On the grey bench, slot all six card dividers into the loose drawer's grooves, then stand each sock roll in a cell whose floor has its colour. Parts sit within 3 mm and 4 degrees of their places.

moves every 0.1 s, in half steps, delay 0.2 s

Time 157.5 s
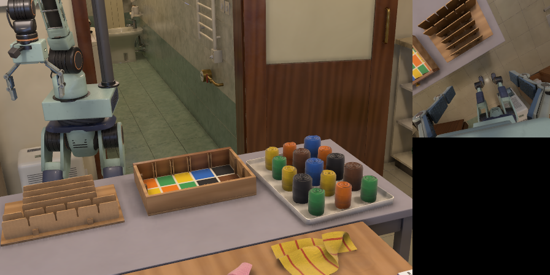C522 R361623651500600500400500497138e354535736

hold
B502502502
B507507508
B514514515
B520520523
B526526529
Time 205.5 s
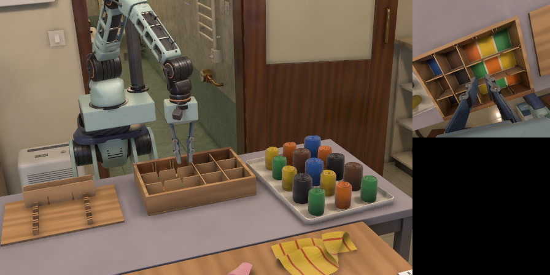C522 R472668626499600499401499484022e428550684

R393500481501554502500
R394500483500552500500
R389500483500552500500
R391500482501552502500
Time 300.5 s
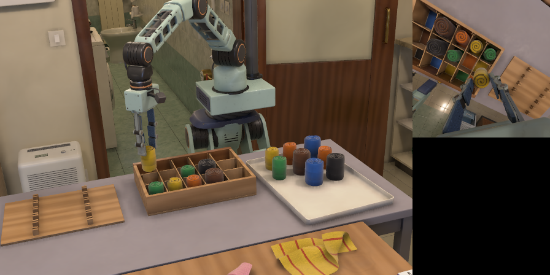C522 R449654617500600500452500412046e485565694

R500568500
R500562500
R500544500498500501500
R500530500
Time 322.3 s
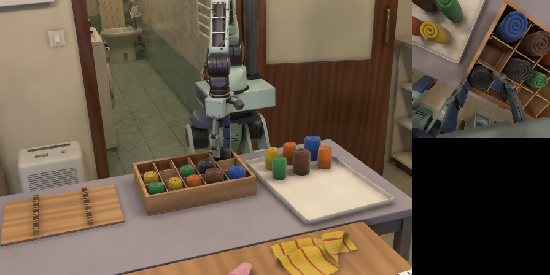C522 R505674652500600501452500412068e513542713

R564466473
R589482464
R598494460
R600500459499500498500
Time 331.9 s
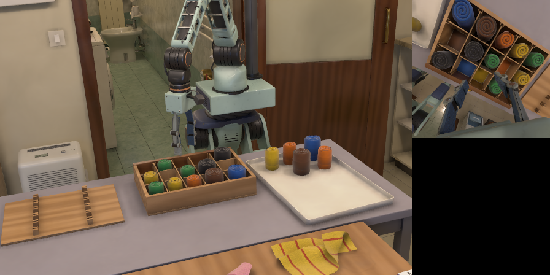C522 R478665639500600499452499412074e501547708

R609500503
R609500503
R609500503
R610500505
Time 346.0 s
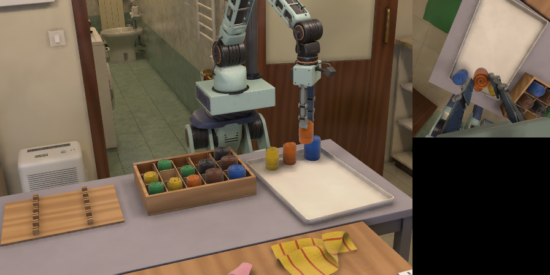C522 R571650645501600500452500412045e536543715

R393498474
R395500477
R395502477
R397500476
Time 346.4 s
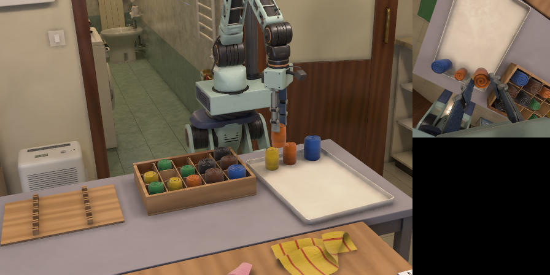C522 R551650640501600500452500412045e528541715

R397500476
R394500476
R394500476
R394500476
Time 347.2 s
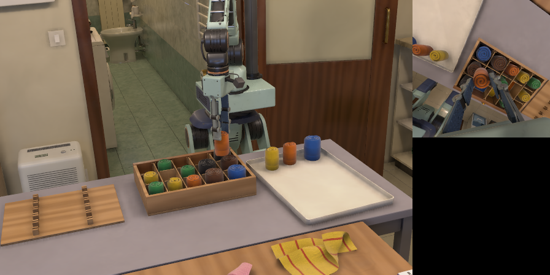C522 R502650630501600500452501412045e513544709

R395500477
R395502477
R408504479
R421506482
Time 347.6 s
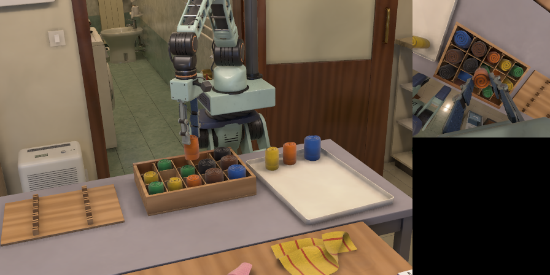C522 R479650624501600500452501412045e504550703

R445508488
R468512492
R488510496
R497510499
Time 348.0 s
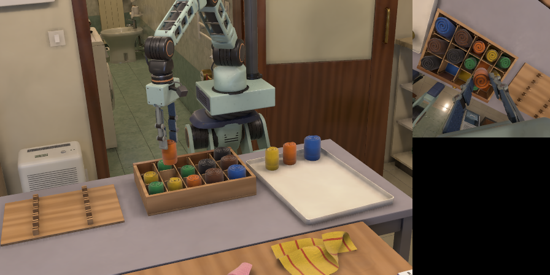C522 R464652621501600500452501412045e496556698

hold
R500504500
R500502500
hold
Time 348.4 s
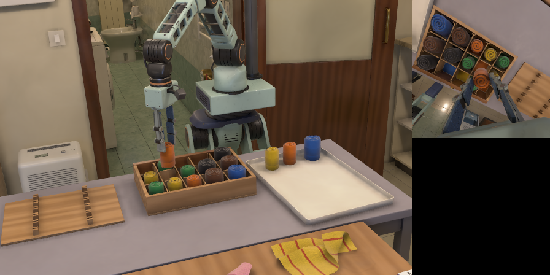C522 R463653621500600500452500412045e495557697

hold
hold
R502514499
R504530500e505506490
R503550501e505512485
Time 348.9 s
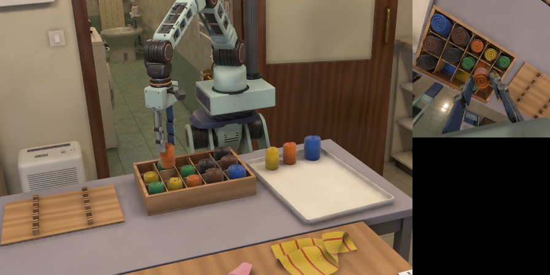C522 R463654621500600500452500412045e495557697

R501564502
R498570501
R499560498
R500546500
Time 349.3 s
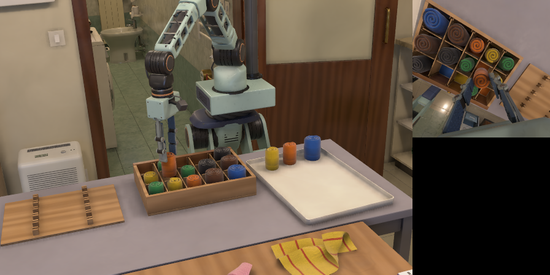C522 R463664621501600500452500412045e495560694

R500530500
R501518502
R500510500
R500506500
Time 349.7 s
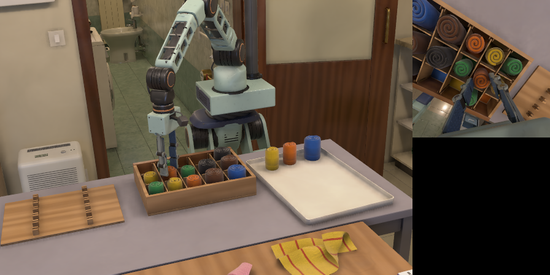C522 R463674621501600500452500412045e494563691

hold
R500506500
hold
hold
R500500500
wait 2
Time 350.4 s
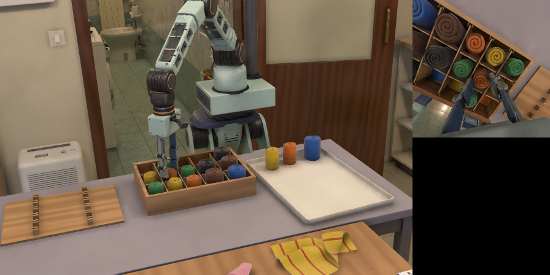C522 R463675621501600500452500412045e494564691

hold
R500500500500500500512
hold
hold
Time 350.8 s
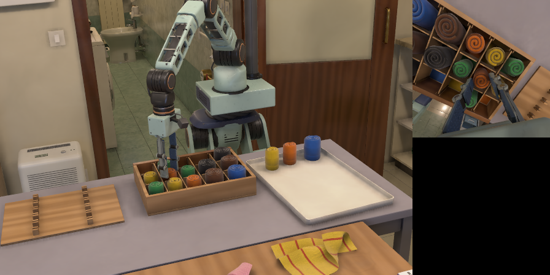C522 R463675621501600500452500412046e494564691

hold
R500496500
R500484500
R506468501500500500506
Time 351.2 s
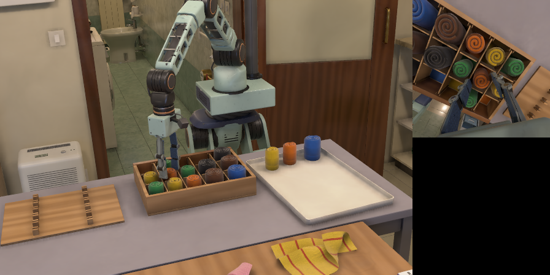C522 R463675621501600500452500412057e494564691

R519454507
R541452516
R571466525
R593484533
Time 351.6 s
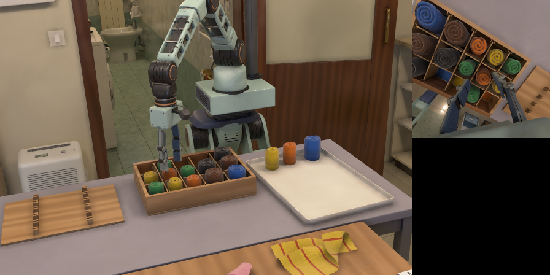C522 R466668622500600500452500412063e496560693

R603496538
R604498540
R602500539
R604500540
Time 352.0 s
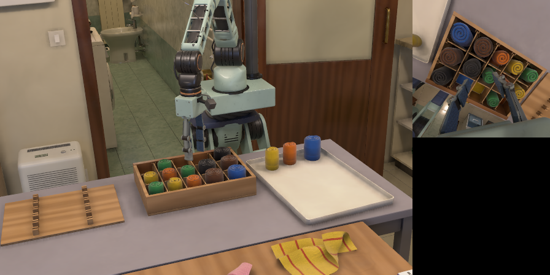C522 R484665628500600499452500412063e505551701

R607500540
R606498539
R602500536
R603500538
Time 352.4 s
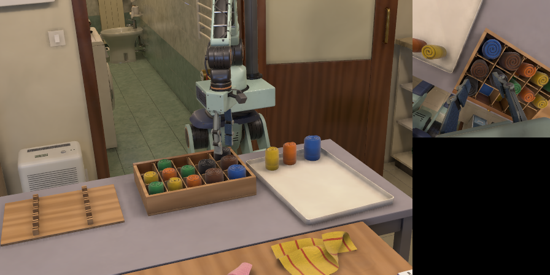C522 R509665638500600499452499412063e514545708

R603500538
R602500539
R592504536
R573508529
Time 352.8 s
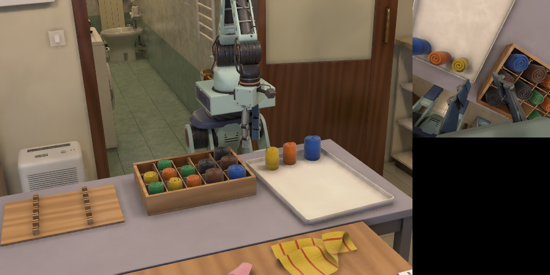C522 R532665646500600500452500412063e522541714

R550512518
R528514510
R509512503
R503510501
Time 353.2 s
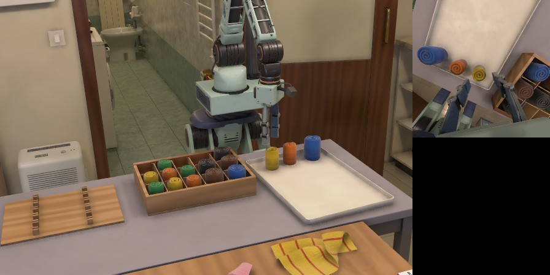C522 R546667652500600500452500412063e528541717

R500508500
hold
hold
hold
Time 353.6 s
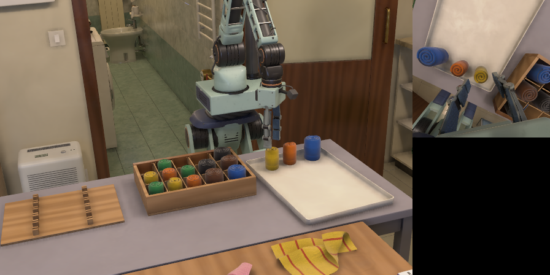C522 R547669652500600500452500412063e528541715

R500514500
R501526502
R501530502
R500524500
R500518500
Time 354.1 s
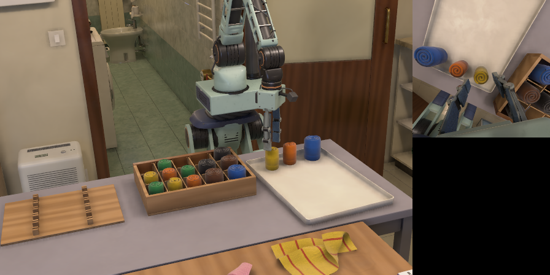C522 R547671652500600500452500412063e529542714

R500512500
R500506500
R500504500
hold
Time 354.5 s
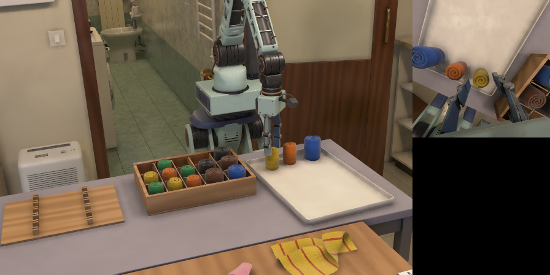C522 R547676652500600500452500412063e529544711

hold
R500500500500500500478
hold
hold
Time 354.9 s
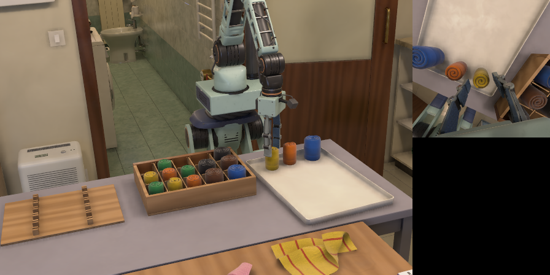C522 R547676652500600500452500412063e529544711

hold
hold
hold
R500498500500500500495
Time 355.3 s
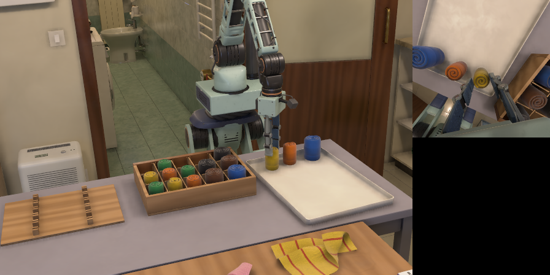C522 R547676652500600500452500412046e529544711

R500486500
R500466500
R500438500
R497418499
R487410499
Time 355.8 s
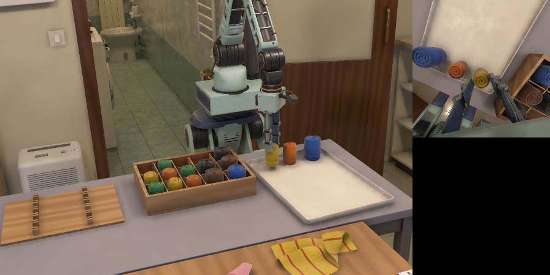C522 R547671652500600500452500412046e529543713

R471418495
R441442490
R414466489
R396486486
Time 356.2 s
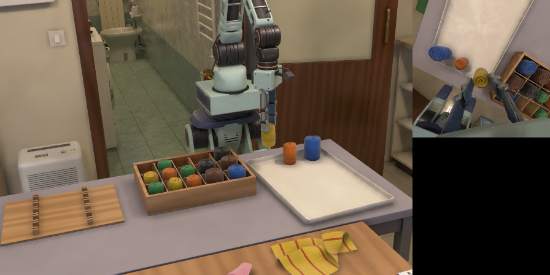C522 R544654652500600499452500412046e525537723

R393496486
R389500483
R390502485
R386502486
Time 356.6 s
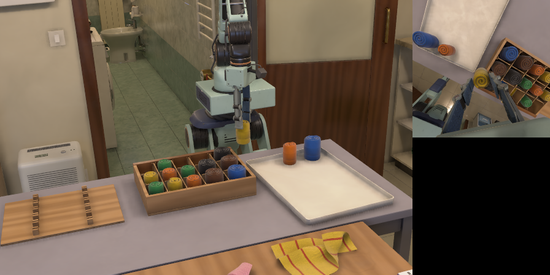C522 R520650649501600500452500412046e520536725

R391500487
R391500487
R393500486
R400502486
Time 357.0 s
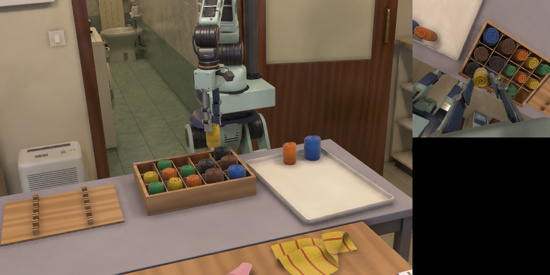C522 R496650646501600500452501412046e513538721

R411506488
R438510492
R463510495
R484510498
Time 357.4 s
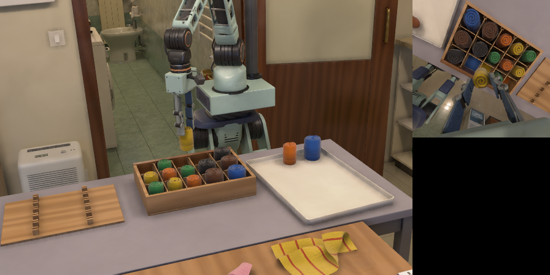C522 R477650643501600500452501412046e506542715

R497510499
R500508500
R500504500
hold
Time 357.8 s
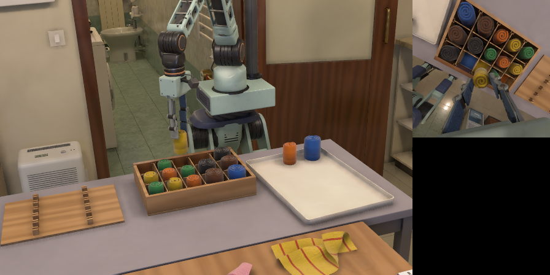C522 R472653642500600500452500412046e504543713

hold
R502514499
R502532499
R500552500
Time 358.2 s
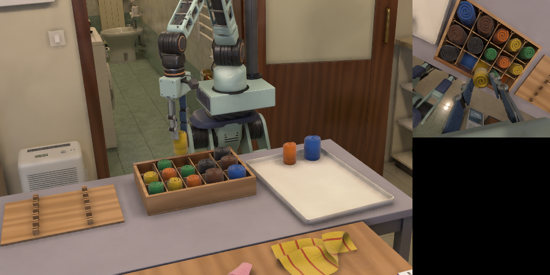C522 R472653642500600500452500412046e504543713

R501566502
R500568500e497520469
R500562500
R501548502
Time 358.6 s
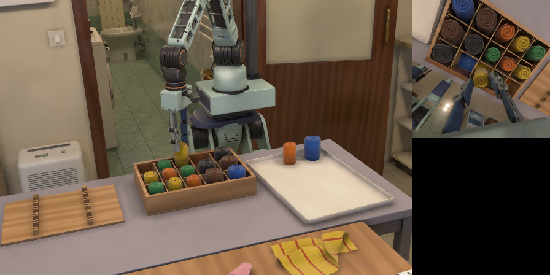C522 R472664642501600500452500412046e502546709

R500532500
R500518500
R500512500
hold
